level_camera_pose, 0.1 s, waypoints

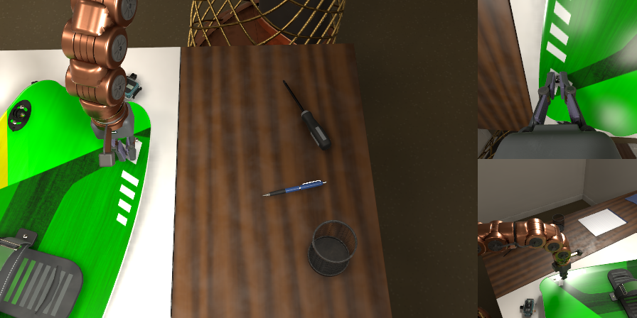R -240 1005 534, 5 100 -8, -100 4 -7, 8. Camera 1082, -1 89 46, 100 1 0
R440751384505600492400504493008

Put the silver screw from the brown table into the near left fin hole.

R440752384505599491400505492000
